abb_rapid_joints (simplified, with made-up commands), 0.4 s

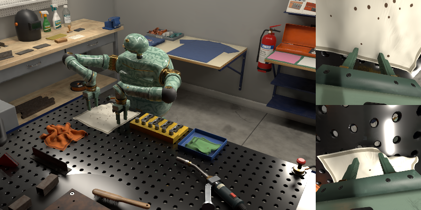R joints 123 38 -101 118 -110 100 -43, 468 -138 29, 0 0 -100, -100 0 0, 54. L joints 115 33 -95 114 129 -105 24, 474 106 14, 0 0 -100, -100 1 0, 54. Torso joints 172. Base. Camera 1786 1235 1026, -74 -49 -47, -56 83 1
T_ROB_R: MoveAbsJ [122.9,38.2,-100.9,117.7,-110.5,100.5,-43.2], v10, fine, tool0;
T_ROB_R: g_MoveTo 53.5;
T_ROB_L: MoveAbsJ [114.8,32.8,-94.6,114.3,128.9,-105.2,24.0], v10, fine, tool0;
T_ROB_L: g_MoveTo 53.7;
Set_torso [172.2];
Set_base [0.0,0.0,0.0];

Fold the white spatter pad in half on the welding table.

T_ROB_R: MoveAbsJ [121.6,38.3,-101.4,118.3,-111.4,99.5,-42.2], v30, fine, tool0;
T_ROB_L: MoveAbsJ [114.5,32.8,-94.7,114.4,128.4,-105.0,24.0], v10, fine, tool0;
Set_base [-0.1,-0.3,0.0];
